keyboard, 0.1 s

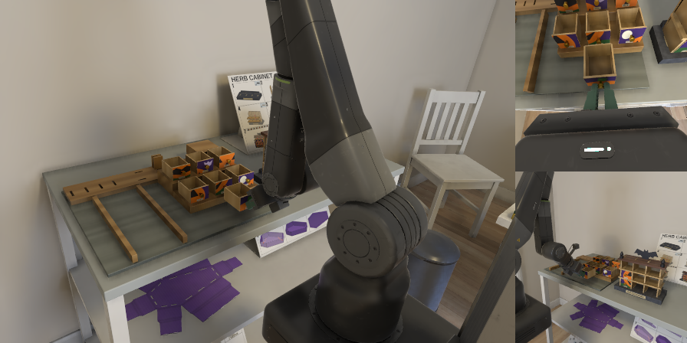R 22 479 762, -44 71 55, 77 0 63, 10. Base. Camera 547, 3 45 89, 100 -7 0

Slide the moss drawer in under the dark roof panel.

> d21 r6 w11 x10
